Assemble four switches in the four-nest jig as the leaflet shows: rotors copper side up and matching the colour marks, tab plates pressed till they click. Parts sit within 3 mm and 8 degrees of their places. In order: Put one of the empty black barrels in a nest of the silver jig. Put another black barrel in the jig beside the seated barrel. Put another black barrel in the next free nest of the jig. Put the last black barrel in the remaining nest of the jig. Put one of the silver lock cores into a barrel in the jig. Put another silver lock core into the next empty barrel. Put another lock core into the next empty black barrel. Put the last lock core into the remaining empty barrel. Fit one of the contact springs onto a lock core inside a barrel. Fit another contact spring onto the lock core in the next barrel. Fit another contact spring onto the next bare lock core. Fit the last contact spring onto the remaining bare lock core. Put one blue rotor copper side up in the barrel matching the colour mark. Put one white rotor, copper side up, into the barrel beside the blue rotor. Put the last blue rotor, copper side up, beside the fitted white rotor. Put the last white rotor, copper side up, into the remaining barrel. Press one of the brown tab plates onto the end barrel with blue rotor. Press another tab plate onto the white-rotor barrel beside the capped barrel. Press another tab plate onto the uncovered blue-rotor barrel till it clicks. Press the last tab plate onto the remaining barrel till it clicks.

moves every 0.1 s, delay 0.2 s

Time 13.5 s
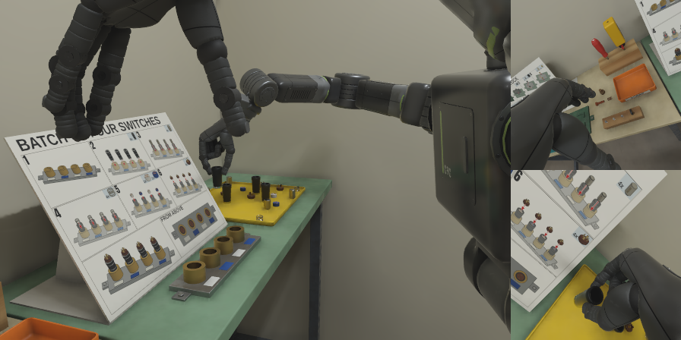C513 R481555489500600499402500517011t515528624i516563625m506544564r490541557l479540552e568511534 L486509326500600500599500487096t515512623i521394624m504394625r487393622l472396602e549511278

R519499447t501519495r500501499l500501499
R516499445
R513501444
R509506451
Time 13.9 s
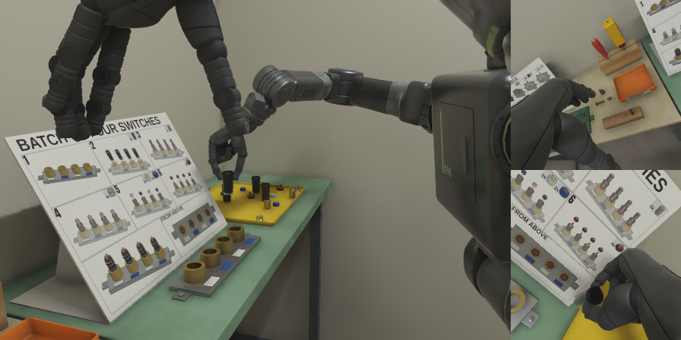C513 R488555468499600500402500517011t515528624i516563625m506545563r490542556l478542551e560508529 L486509326500600500599500487096t515512623i521394624m504394625r487393622l472396602e550511278

R506512460
R505517473
R503518485e488505490
R502514495e495504496
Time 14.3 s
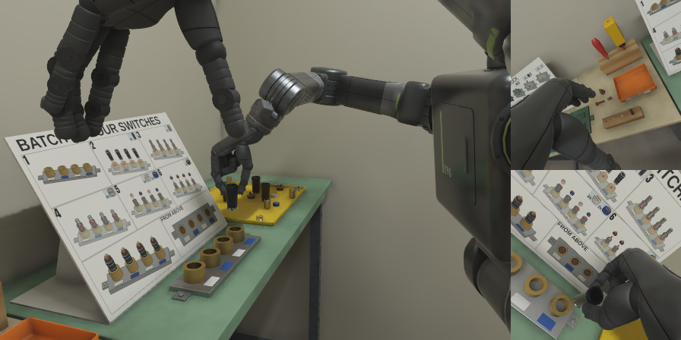C513 R491559451500600500402500518011t515528624i516563625m506545563r490542556l478542551e548508520 L486509326500600500599500487096t515512623i521394624m504394625r487393622l472396602e549511278

Re499501499
hold
hold
hold
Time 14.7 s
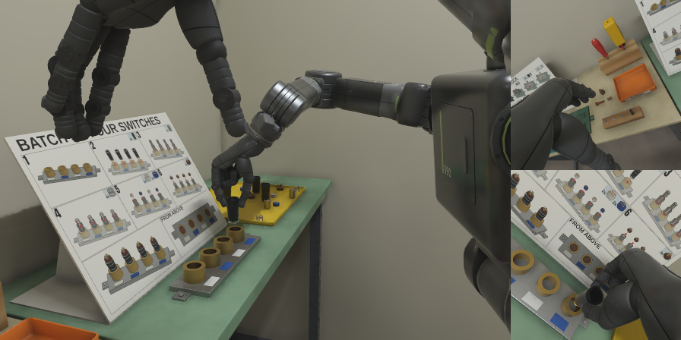C513 R491563450500600500402500517011t515528624i516563625m506545563r490542556l478542551e547509519 L486509326500600500599500487096t515512623i521394624m504394625r487393622l472396602e550511278

hold
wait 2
R502499502
hold
hold
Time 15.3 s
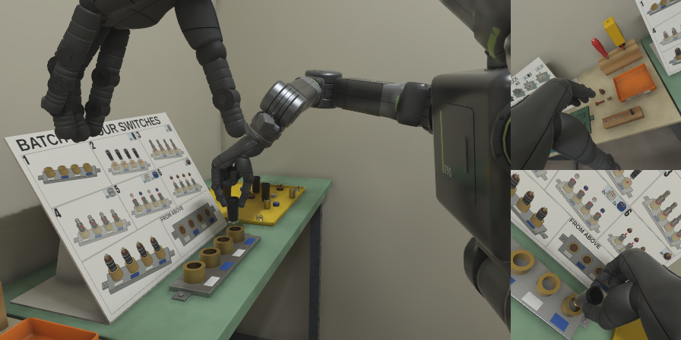C513 R491563450500600499402500517011t515528624i516563625m506545563r490542556l478542551e547509519 L486509326500600500599500487096t515512623i521394624m504394625r487393622l472396602e550511278

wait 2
R501502501
R502504501
R503505501
R503505501
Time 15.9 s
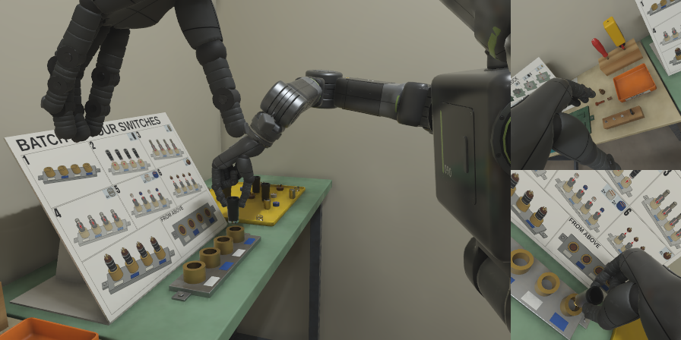C513 R491564450500600500402500517011t515528624i516563625m506545563r490542556l478542551e547510520 L486509326500600500599500487096t515512623i521394624m504394625r487393622l472396602e550511278

R502505501
R501505501
R501505501
R501505501
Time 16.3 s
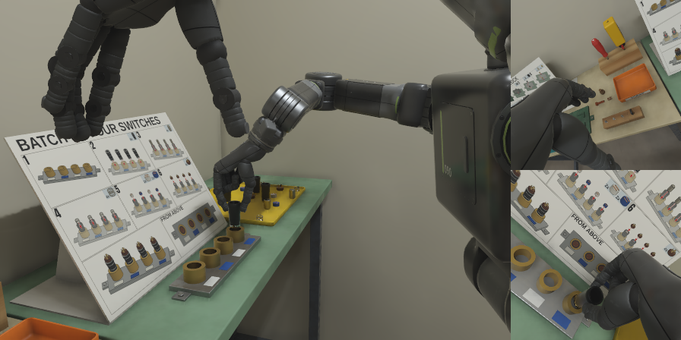C513 R492566450500600499402500517011t515528624i516563625m506545563r490542556l478542551e547511520 L486509326500600500599500487096t515512623i521394624m504394625r487393622l472396602e550511278

R501505500
R501505500
R501505501
R501505501
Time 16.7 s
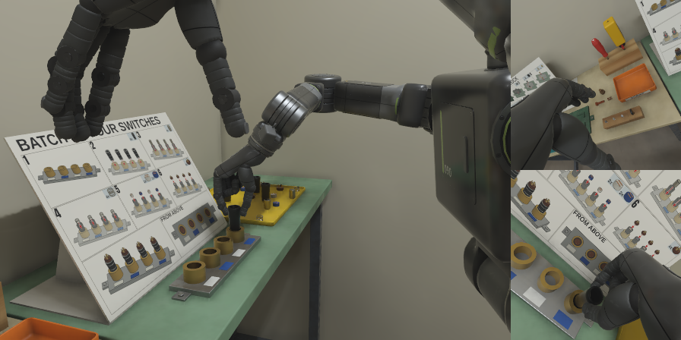C513 R492568450500600500402500517011t515528624i516563625m506545563r490542556l478542551e547512520 L486509326500600500599500487096t515512623i521394624m504394625r487393622l472396602e550511278

R501505501
R501505501
R501505501
R501505501
